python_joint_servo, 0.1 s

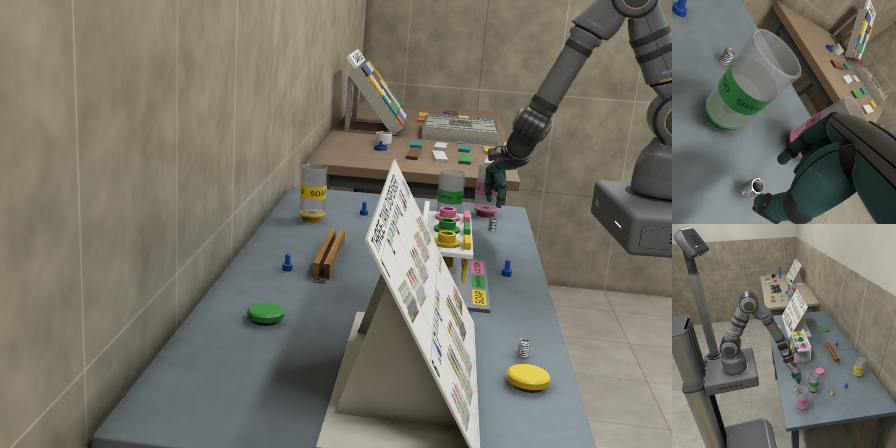R joints 9 21 5 135 -78 36 139, 384 -117 74, 0 1 -100, 29 -96 -1, 22, tips 12 15 104, 12 63 106, 6 36 62. Torso joints 578. Base. Camera 683 1686 539, 3 -96 -29, -100 -5 6
arm.servo_j([0.159, 0.360, 0.086, 2.359, -1.360, 0.633, 2.420])
arm.gripper.move(0.022)
arm.move_thumb(0.012, 0.015, 0.104)
arm.move_index(0.012, 0.063, 0.106)
arm.move_middle(0.006, 0.036, 0.062)
torso.move(0.578)
base.move(0.000, 0.000, 0.000)

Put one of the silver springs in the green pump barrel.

arm.servo_j([0.146, 0.467, 0.046, 2.341, -1.474, 0.621, 2.570])
